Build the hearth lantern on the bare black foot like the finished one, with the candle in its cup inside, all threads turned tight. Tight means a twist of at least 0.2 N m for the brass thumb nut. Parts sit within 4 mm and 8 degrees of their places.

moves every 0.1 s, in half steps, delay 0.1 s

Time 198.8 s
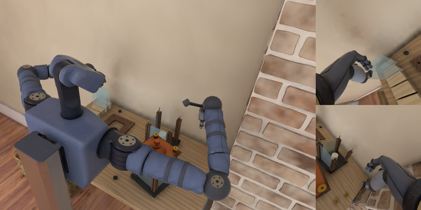C538 R563700480501600505519495598038t515521624i524573626m506574626r490540566l479539559e558680378 L418741602480597517452505412000t516454620i523445623m506444622r490460564l479461557e343686538

Lt499512504i501496502m501496503r500500502l500500502
Lt500510504m501495503r500500503l500500503
L500504500t499513505m501495503r500500502l500500502
L500510500m500498501r500500501l500500501
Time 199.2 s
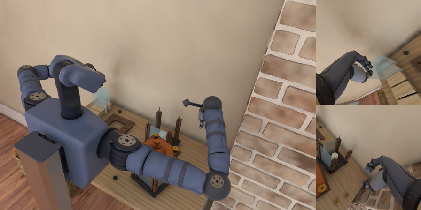C538 R563700480501600505519495598038t515521624i524573626m506574626r490540566l479539559e558680378 L418741602480597517452505412005t515462623i524441625m506442625r490460565l479461559e343686538

L500516500500498500500
L498520499
L498524499
L500526500
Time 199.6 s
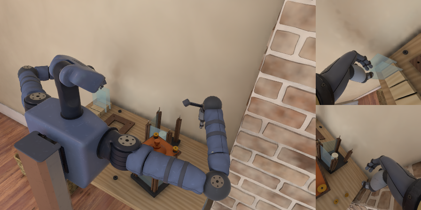C538 R563700480501600505519495598038t515521624i524573626m506574626r490540566l479539559e558680378 L418745602480597516453505412010t515466625i524441625m506441625r490460566l479461559e344687538

L500522500
L500516500
L500510500
hold
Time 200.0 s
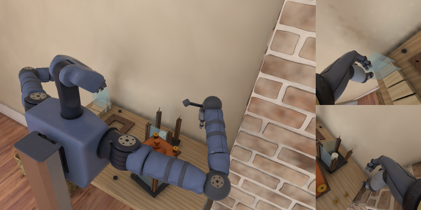C538 R563700480501600505519495598038t515521624i524573626m506574626r490540566l479539559e558680378 L418749602480597516453505412010t515466625i524441625m506441625r490460566l479461559e344689539

hold
hold
hold
hold
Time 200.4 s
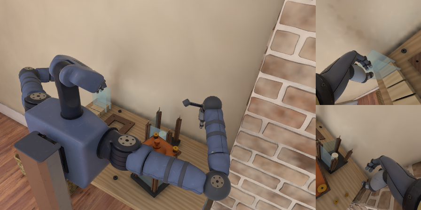C538 R563700480501600505519495598038t515521624i524573626m506574626r490540566l479539559e558680378 L419749602480597516453505412010t515466625i524441625m506441625r490460566l479461559e344689539

Lt500493499i500504500m500505500
hold
Lt500494500i500505500m500505500
Li500505500
L498496499t500501500i500505500m500500499
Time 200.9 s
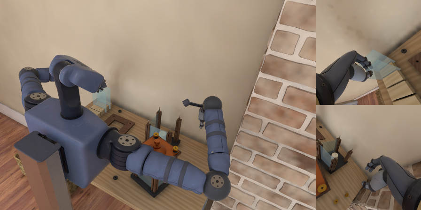C538 R563700480501600505519495598038t515521624i524573626m506574626r490540566l479539559e558680378 L419749602480597517453505412001t515461625i524445625m506445626r490460566l479461559e344689539

L498488499t501492497i499502499m500504498
L500476500t502479491i498507496m499509495r500499498l500499498
L502464501t504468485i497512494m499514493r500500497l501500497
L500456500t505467483i496515493m499516492l501499497
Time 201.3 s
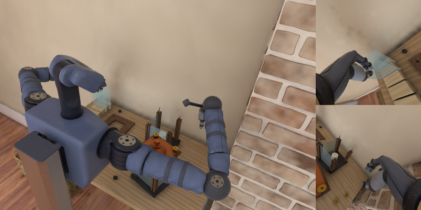C538 R563700480501600505519495598038t515521624i524573626m506574626r490540566l479539559e558680378 L418746602480597516453505412000t515459624i524446625m506446625r490459565l478461558e344687538

L501456498i496515493m498516491r500500497l501499498
L501460498t504469484r500500497l501500498e497480500
L500470500l500500498
L500480500m497514492r500500497l500500498
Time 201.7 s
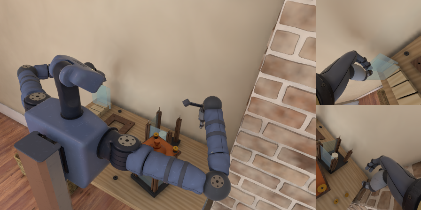C538 R563700480501600505519495598038t515521624i524573626m506574626r490540566l479539559e558680379 L418737602480597517453506412000t515458624i522446625m508447625r490460561l479460555e343684538

L500492500
Lr500499497l500499498
hold
hold
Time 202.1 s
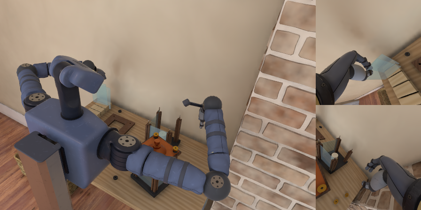C538 R563700480501600505519494598038t515521624i524573626m506574626r490540566l479539559e558680379 L418736602480597516453505412000t516459624i522446625m509447625r491459558l479459553e343684538

Lm496515492l502502502
hold
Ll501502502
Lr499500499
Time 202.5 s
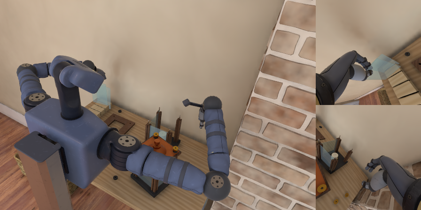C538 R563700480501600505519495598038t515521624i524573626m506574626r490540566l479539559e558680379 L418736602480597516453505412000t515458624i522446625m506447625r491459558l480461554e343684538

hold
hold
hold
hold
hold
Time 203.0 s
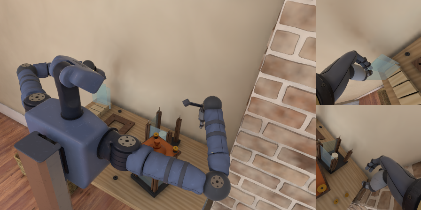C538 R563700480501600505519495598038t515521624i524573626m506574626r490540566l479539559e558680379 L418736602480597516453505412000t515458624i522446625m505447625r490459557l479462554e343684538

L508492493500504500500
L518484486502508501500
L535470473502514501500
L550458462500522500500
L563446455500528500500
